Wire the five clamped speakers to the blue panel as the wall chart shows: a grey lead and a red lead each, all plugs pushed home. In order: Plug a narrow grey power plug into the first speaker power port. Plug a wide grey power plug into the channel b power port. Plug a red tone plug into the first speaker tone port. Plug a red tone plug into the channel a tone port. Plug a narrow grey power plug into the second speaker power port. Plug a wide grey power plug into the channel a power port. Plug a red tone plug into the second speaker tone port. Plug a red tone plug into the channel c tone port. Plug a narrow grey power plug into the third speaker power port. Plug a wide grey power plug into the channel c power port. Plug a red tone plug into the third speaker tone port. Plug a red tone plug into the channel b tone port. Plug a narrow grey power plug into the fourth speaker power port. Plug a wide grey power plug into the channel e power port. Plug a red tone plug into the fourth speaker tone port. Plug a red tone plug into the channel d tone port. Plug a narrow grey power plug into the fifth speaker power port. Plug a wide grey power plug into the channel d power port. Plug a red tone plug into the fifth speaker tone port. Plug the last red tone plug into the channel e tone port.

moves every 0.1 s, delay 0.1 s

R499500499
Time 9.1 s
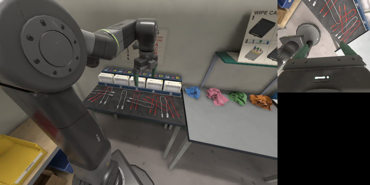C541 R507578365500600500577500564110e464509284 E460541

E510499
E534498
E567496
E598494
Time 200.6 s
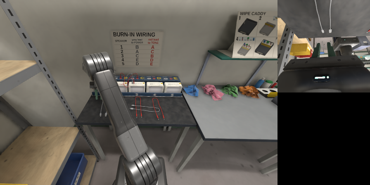C538 R426630393505577436600499507023e458544352 E503538

R498535494492500500500
R500527497494500500500
R501515499
hold
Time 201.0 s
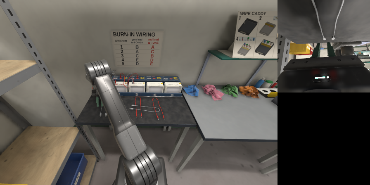C538 R425644391506569428600500508023e453554359 E503538

hold
hold
hold
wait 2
R502505488
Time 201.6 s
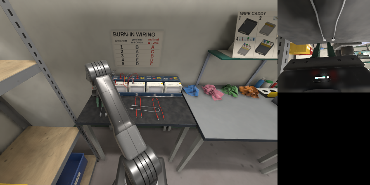C538 R425644391506569428600500508023e453555360 E503538

R503511478
R503512477
R503513482
R503512488500500499500
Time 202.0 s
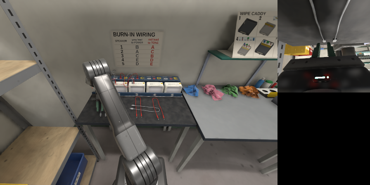C538 R426649384506569428600500508023e453553357 E503538

R502509493
R501505497
hold
hold
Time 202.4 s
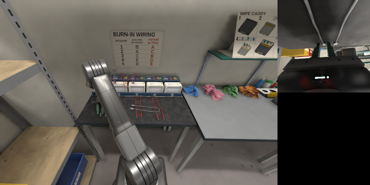C538 R426653381506569428600499508023e452553357 E503538

R501499499501500500477
hold
hold
hold
hold
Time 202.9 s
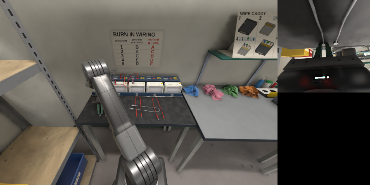C538 R426653381506570429600499508011e452553357 E503538

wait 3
R510487498502501501500
R520475497505501501500
R530467496508500501500
R536465495509500500500
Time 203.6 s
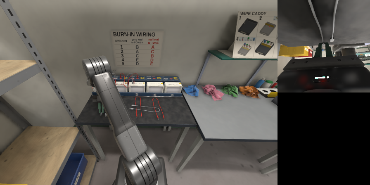C538 R431648381505572431600500507011e456547353 E503538

R541465495510501500500
R543466495511500501500
R544468494511500501500
R545470494511500500500
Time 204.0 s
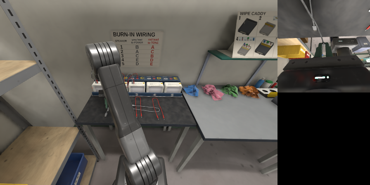C538 R447633379503582443600500506011e470530341 E503538

R546471495511501500500
R546471494512501500500
R547472494512500500500
R547473494512500500500
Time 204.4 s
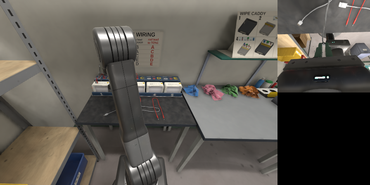C538 R467620377502591458600500505011e484518324 E503538

R548474495512501500500
R548474495512501500500
R548474494512500500500
R548474494512500500500
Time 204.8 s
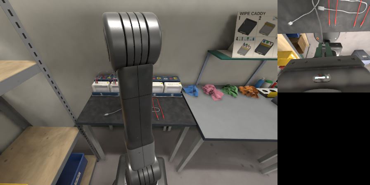C538 R488609375501597475600500504011e496511306 E503538

R548474495513501500500
R549475496513501500500
R549475496513501499500
R549475496512501499500
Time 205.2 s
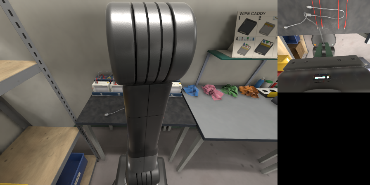C538 R509597372499600495600501503011e501509288 E503538

R549475498513501500500
R548477502514501500500
R544484513516501499500
R535493527517501499500
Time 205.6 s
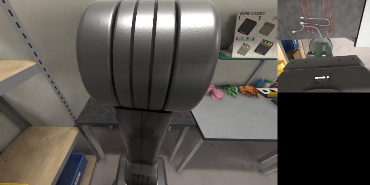C538 R530587371499599515600501501011e500510278 E503538

R517504541516501500500
R500514551514501500500
R490518555513501500500
R486518556513501500500
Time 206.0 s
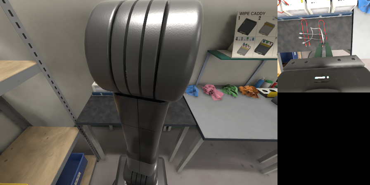C538 R539588387500593537600500500011e501509284 E503538

R486518555512500500500
R486518555512500500500
R486518554512501501500
R486520553512501500500
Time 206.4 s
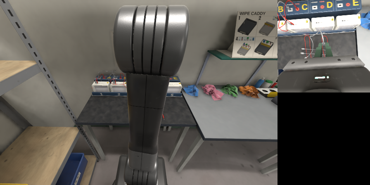C538 R534596410501585552600499499011e503510299 E503538

R486523551511500500500
R486526549511500500500
R488529542509501500500
R490531533507500501500
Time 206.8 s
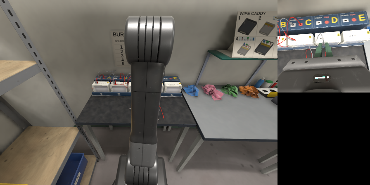C538 R529606432502576565600499498011e504514317 E503538

R493528522505500501500
R496523513
R497514505501500500500
hold
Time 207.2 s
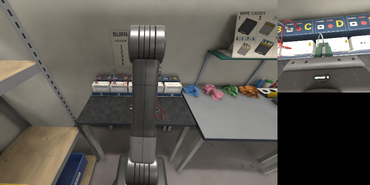C538 R526618443502571570600500497011e504519331 E503538

hold
hold
hold
hold
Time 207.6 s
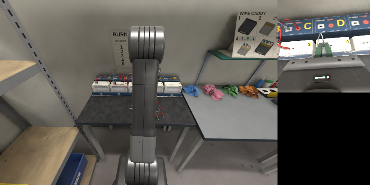C538 R526619443502571571600500497011e504519332 E503538

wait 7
R499502498501500499500
R498505498501500498500
R499506499
R500505499
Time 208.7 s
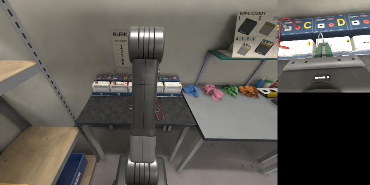C538 R525620443503570571600499498011e504520333 E503538

R500505498
R500506498
R500508498
R500510499
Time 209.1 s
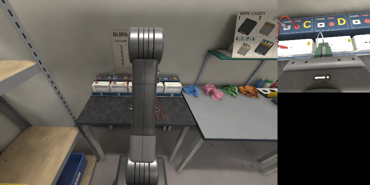C538 R525622443503569572600498497011e504520334 E503538

hold
hold
hold
R500503498
R500501498498500500515
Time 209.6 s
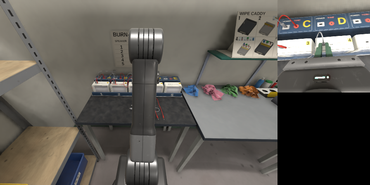C538 R525623443503569572600498497011e504521335 E503538

R500501498499500500513
R500501498499500500500
hold
R500500499
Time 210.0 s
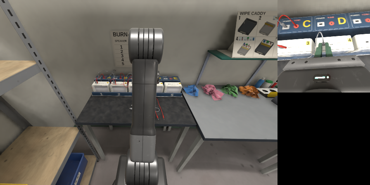C538 R525623443503569572600498497016e504521334 E503538

hold
R500497497
R499489488499500500500
R498480477497500500500
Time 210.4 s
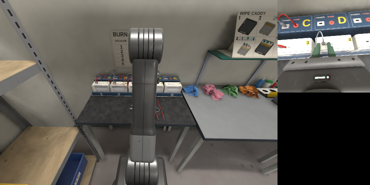C538 R525623443503570571600498497024e504521334 E503538

R498472467492500500500
R497470462487501501500
R497473462484501501500
R497477464481501501500
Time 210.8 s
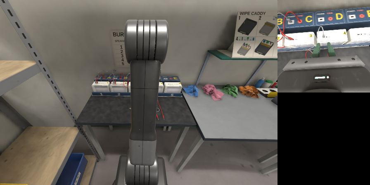C538 R524613430503578563600499497024e503514319 E503538

R496482467480501501500
R496486470480501501500
R497488471480501501500
R497489471480501501540
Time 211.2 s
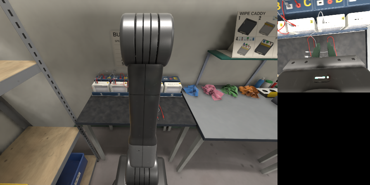C538 R523605415502592539600499496024e502512311 E503538

R496491471480501501540
R496494471480501501540
R496496472480501501540
R496498473481501501540
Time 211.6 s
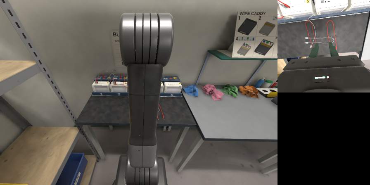C538 R521601403501599511600499495047e502512311 E503538

R497502476481501502540
R498506481482501502540
R498509488485501501540
R498510493488500501528
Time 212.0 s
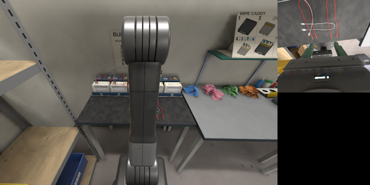C538 R520601393499599483600500493082e502514317 E503538

R499506496493500501500
hold
hold
R500500499
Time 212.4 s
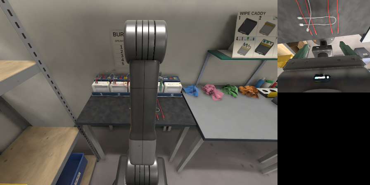C538 R520604391498596472600500493110e502515322 E503538

hold
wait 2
R495504500497503500460
R489509501493507500460
R484514502490510501460
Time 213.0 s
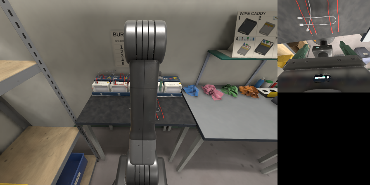C538 R519605391497596471600500491110e502516324 E503538

R481517502489512502500
R480520502489512503460
R479522502489512503460
R479524502489512504466
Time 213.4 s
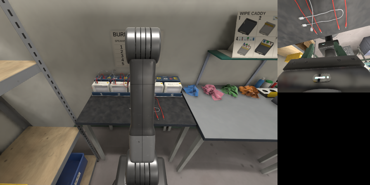C538 R511612392489589457597500475060e501521335 E503538

R480527502489512504500
R481531502490512505500
R482535502490512505500
R486537502491511505500
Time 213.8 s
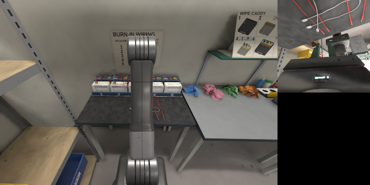C538 R502625394475580446590500457026e501528348 E503538

R490537501492510505500
R494532500495508504500
R497525500497505503500
R499514499
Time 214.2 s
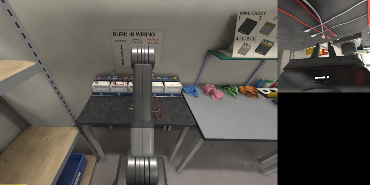C538 R497641394461571441583500445026e503538359 E503538

R500504499500501500500
R500499499
R500499499500500500500
hold
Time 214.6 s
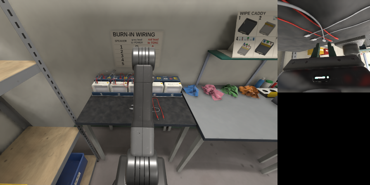C538 R497644394459570441582500443026e504540362 E503538

hold
hold
R494504490497500502494
R489509482495500504500
R488512481495501504500
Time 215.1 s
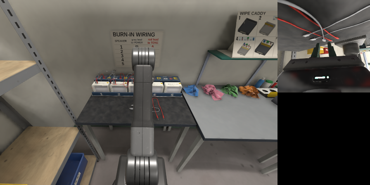C538 R495646392457567439582500443026e504541362 E503538

R490512484496501503504
R493511489497500502500
R497509494
R499505497
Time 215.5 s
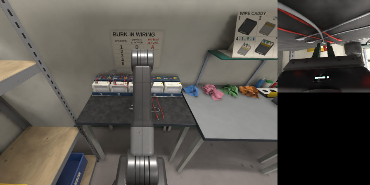C538 R491651386455562436582500442020e503543365 E503538

hold
R498499501
R495499503
R494499503
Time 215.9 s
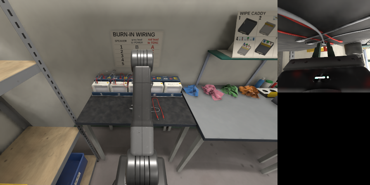C538 R491652386455562436582500442020e502544365 E503538

R495500503
R497502501
R499503500
hold
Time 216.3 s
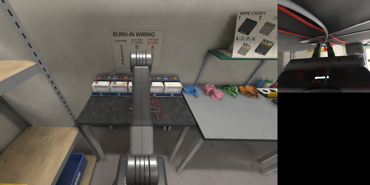C538 R489652387455562436582500442020e501545366 E503538

R500502499
R500502499500500500480
hold
hold
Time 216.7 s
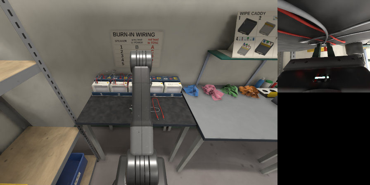C538 R489652388455561435582499442020e501545367 E503538

hold
hold
hold
hold
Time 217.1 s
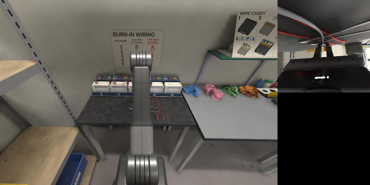C538 R489652387455561435582499442014e501545367 E503538

hold
hold
R501488503503500499500
R504473506505499498500
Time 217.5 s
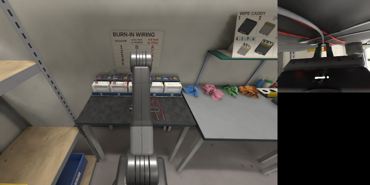C538 R489652388455561435582499442014e501545367 E503538

R510461510508497496500
R515457515510495494500
R520458520512494493500
R523462523513494492500
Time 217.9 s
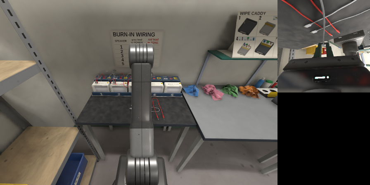C538 R494635394463573442585501447014e501536357 E503538

R525466525514494491500
R526469526515493492500
R527473527515493492500
R527476527515493492500
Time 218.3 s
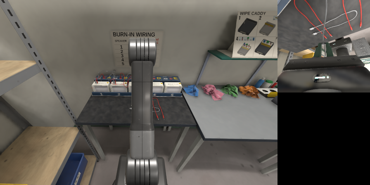C538 R506621405478587457590500456014e502529349 E503538

R528479528515493493500
R528481529516493494500
R529483529516494494500
R529485530517494494500
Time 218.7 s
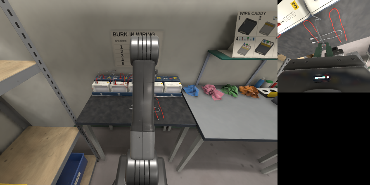C538 R518612418491597476594500465014e503527346 E503538

R530487531517493494500
R530488531517493495500
R530490532517494496500
R531492532517494496500
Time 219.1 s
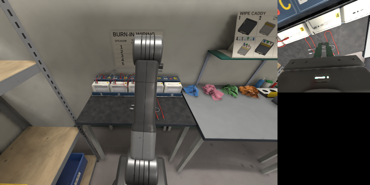C538 R531606432500600500597500475014e506527345 E503538

R531495533517493496500
R532497533517493496500
R532501533518494497500
R532504534518494498500
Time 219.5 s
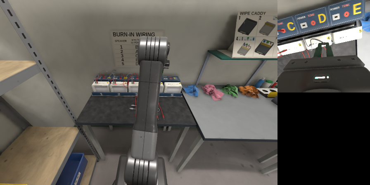C538 R545604447504597525599500485014e511528346 E503538

R532508535518493498500
R531514534517493499500
R527521528514495499500
R521526521511496500500
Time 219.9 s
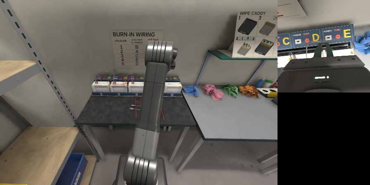C538 R559609462503587549600500495014e518533351 E503538

R512526513508498500500
R505523506504499500500
R500513501
R499504499
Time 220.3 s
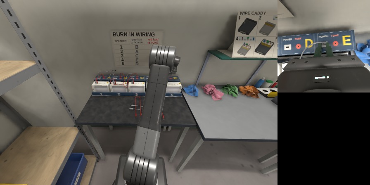C538 R564619467501582557600500498014e523538356 E503538

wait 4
R500499499
hold
hold
hold
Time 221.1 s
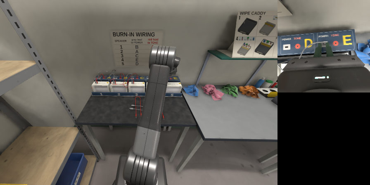C538 R564620467501582556600500498014e523538356 E503538

R499502500501500499500
R499504500502500498500
R500505500
R500505499
R500506499
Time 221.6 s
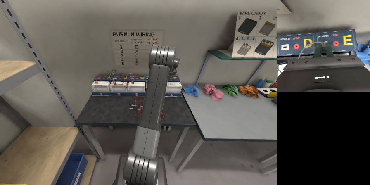C538 R564622467503582558600498498014e523538357 E503538

R499507498
R499508498
R499510499
R499510499
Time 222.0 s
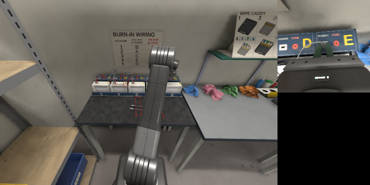C538 R564623467503581559600498498014e523539357 E503538

hold
hold
R499503498
R500501498499500500515
R500501498499500500509
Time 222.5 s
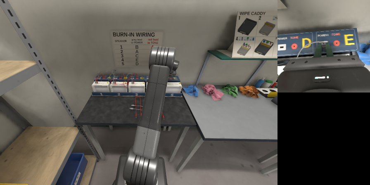C538 R564625467503581559600498498014e523539358 E503538

hold
hold
R499497498
R498486491
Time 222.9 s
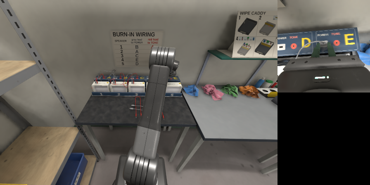C538 R564625467503581558600498498023e523539357 E503538

R498475483499500500500
R499465476496500500500
R499460473493500501500
R498457472489500501500
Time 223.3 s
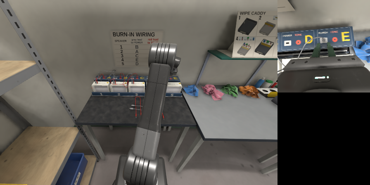C538 R564616461503583556600498498023e522533351 E503538

R498457473485500500500
R497463476482500500500
R495472478481500501500
R492482477481499501500
